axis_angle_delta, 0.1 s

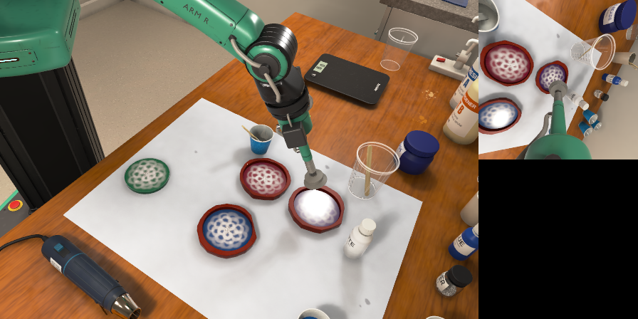R 393 649 93, 20 39 -90, 25 87 43, 40. Camera 770 396 615, -64 17 -75, 19 98 6

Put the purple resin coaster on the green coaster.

position: 0.0 0.0 -1.8
